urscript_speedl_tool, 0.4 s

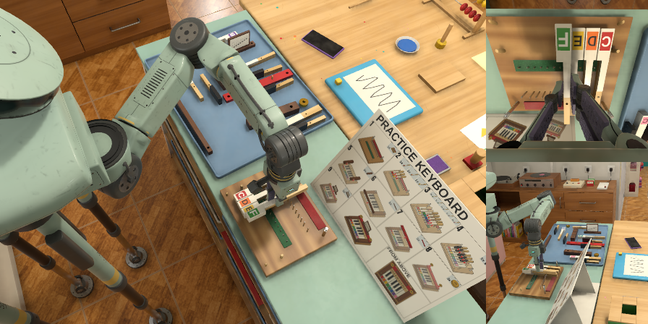R 87 930 442, 0 100 0, -46 0 89, 11. Base. Camera 1012, 0 86 51, 100 0 0

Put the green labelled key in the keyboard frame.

speedl(in_tool([0.000, 0.000, 0.022, 0.00, 0.00, 0.00]), a=5)
rq_move(255)
set_base([0.000, 0.000, 0.000])
